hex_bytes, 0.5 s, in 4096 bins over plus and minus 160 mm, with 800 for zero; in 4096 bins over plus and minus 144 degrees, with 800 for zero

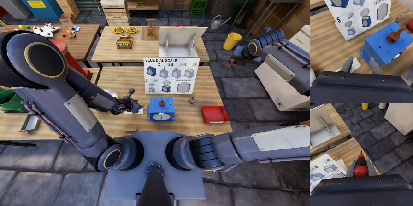R 464 402 484, 31 79 54, 88 -2 -47, 29. L -103 614 324, 39 79 48, 77 0 -63, 50. Base. Head 0 62. Camera 788, 0 88 47, 100 0 0

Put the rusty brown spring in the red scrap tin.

800800800800800800FFFB1DBB97258018088008B1800800800800800
